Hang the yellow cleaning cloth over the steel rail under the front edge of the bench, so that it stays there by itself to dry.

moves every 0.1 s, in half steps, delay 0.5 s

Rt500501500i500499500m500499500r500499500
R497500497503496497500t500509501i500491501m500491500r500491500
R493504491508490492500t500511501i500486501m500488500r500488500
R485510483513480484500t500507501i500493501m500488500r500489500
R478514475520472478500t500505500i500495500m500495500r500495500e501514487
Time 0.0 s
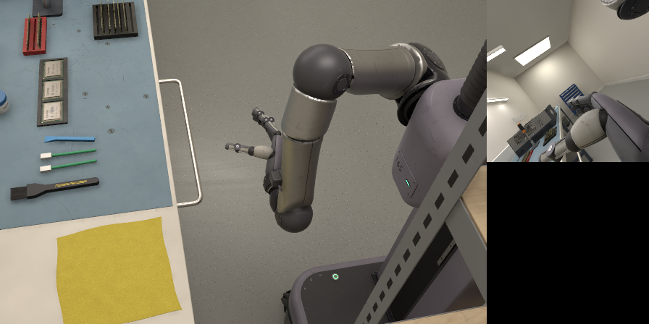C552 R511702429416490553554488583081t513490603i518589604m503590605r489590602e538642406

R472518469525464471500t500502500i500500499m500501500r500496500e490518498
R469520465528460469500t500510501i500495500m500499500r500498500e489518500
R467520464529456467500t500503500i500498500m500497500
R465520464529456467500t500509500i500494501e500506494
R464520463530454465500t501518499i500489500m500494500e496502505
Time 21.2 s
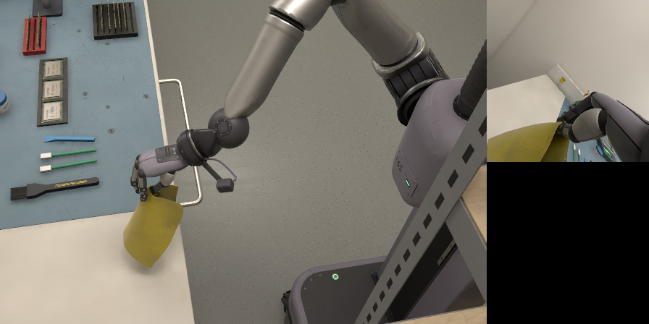C552 R467698391464592488409462482000t512530605i518541605m504538605r489538602e543621446

R523498594506504500500
R518498575504504500500
R515498556
R509498534503502499500
R506498518
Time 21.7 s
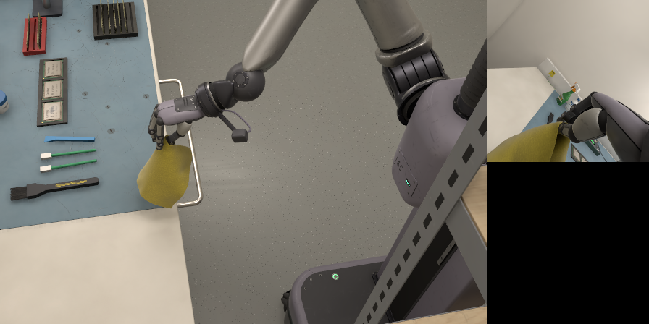C552 R472695416461592492410460483000t513530605i518541605m504538605r489538602e554619466

hold
R502500501
hold
hold
hold
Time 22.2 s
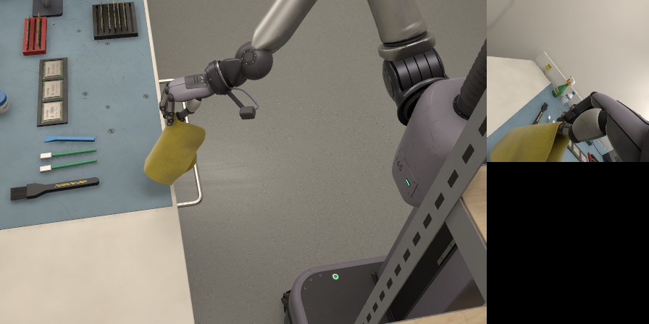C552 R475694427461592494409461484000t513530605i518541605m504538605r489538602e559619473

hold
hold
hold
hold
hold
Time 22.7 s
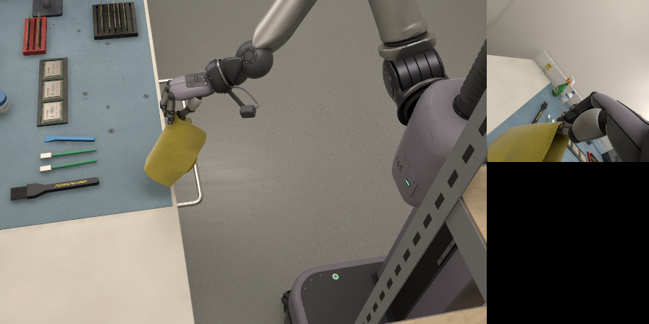C552 R475695428461592495409461484000t513530605i518541605m504538605r489538602e560619473

hold
hold
hold
hold
hold
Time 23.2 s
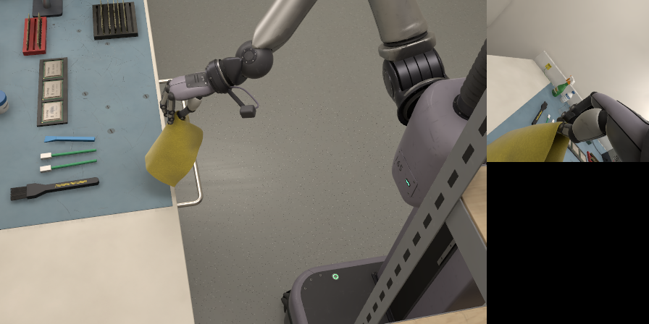C552 R475695428461592495409461484000t513530605i518541605m504538605r489538602e560619473

hold
hold
hold
hold
hold
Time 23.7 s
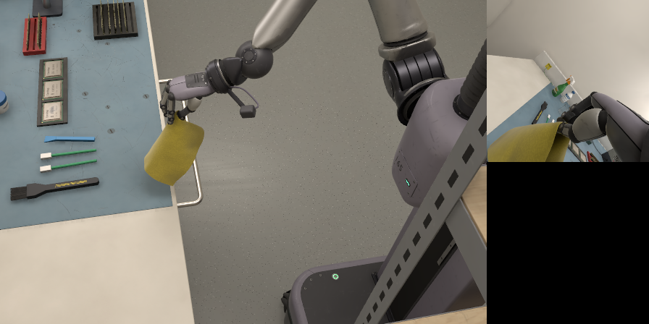C552 R475695428461592495409461484000t513530605i518541605m504538605r489538602e560619473

hold
hold
hold
hold
hold
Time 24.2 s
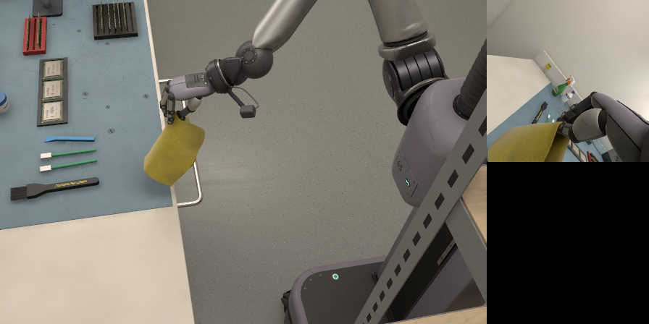C552 R475695428461592495409461484000t513530605i518541605m504538605r489538602e560619473

hold
hold
hold
hold
hold
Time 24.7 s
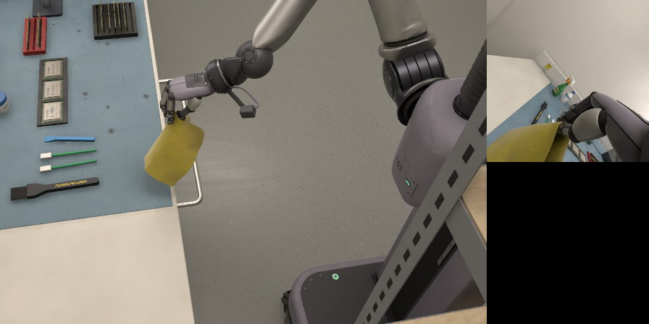C552 R475695428461592495409461484000t513530605i518541605m504538605r489538602e560619473

R500498500
R497498516502500501500
R493500536
R489500563504500500500
R484500584506502500500
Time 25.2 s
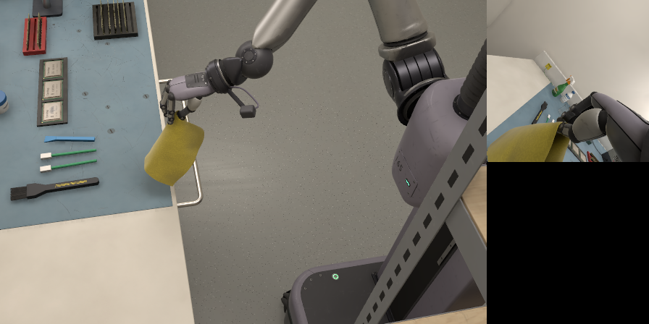C552 R475695428461592495409461484000t513530605i518541605m504538605r489538602e560619473

R481500607509502499500
R478500623509502499500
R476502635511502500500e524504521
R475502641511502500500e517498507
R474506643512504498500e507500503
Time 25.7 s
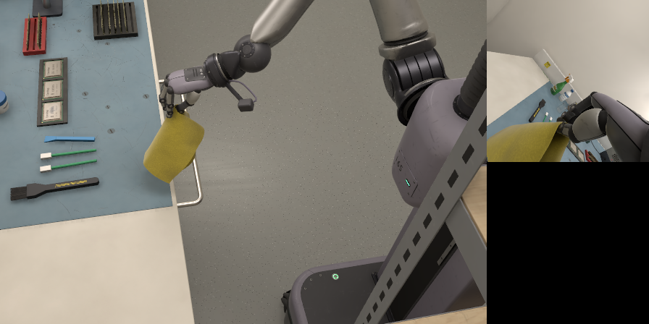C552 R474695434461592496409461484000t513530605i518541605m504538605r489538602e561620475

R478512640512504498500e503514519
R480528630512504498500e497534538
R484550615e491552553
R489574589507502499500e483564556
R493592562e477570553
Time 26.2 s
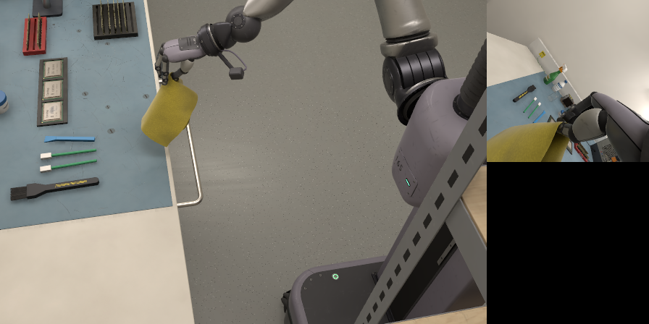C552 R469695461461592502409462482000t513530605i518541605m504538605r489538602e566621481

R499604534504500500500
R504612517
R506614507
R510614502
R514602502
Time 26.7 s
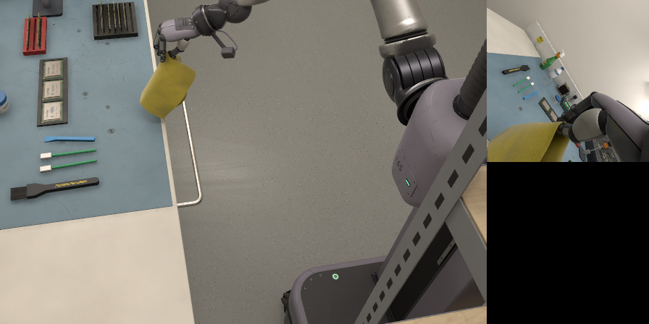C552 R466703481462592507408464482000t513530605i518541605m504538605r489538602e565627487

R524590504
R533576503500500500500
R543568505
R550564506499500497500
R553560509
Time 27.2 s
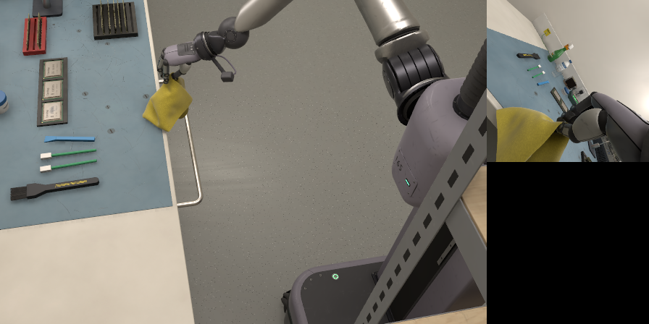C552 R467727485462592509408464481000t513530605i518541605m504538605r489538602e559644496

R552556507
R548556505
R542554504
R537554505
R534552506
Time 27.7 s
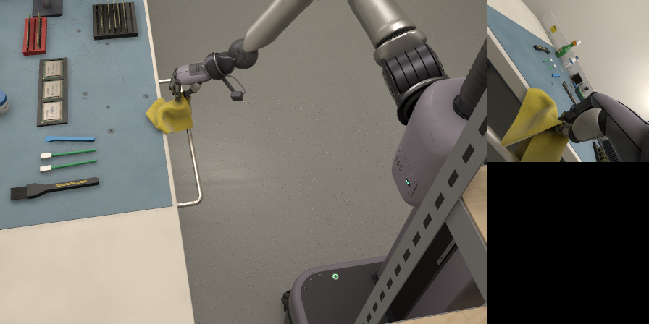C552 R473739486463592509408465482000t513530605i518541605m504538605r489538602e560652500

R533552505
R529550504
R525544502
R516530503
hold
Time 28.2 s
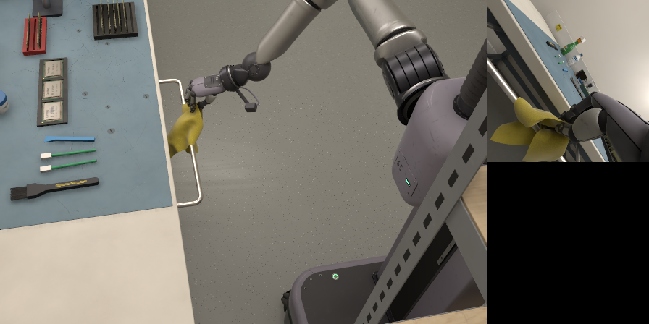C552 R482750487463593508408465482000t513530605i518541605m504538605r489538602e564659504

hold
hold
hold
hold
hold
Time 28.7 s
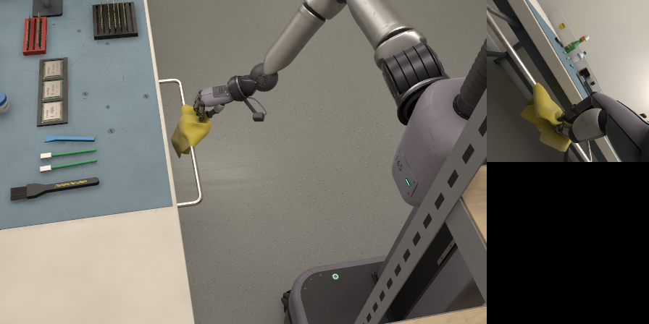C552 R487759488463593508408465482000t513530605i518541605m504538605r489538602e567668507

hold
hold
hold
hold
hold
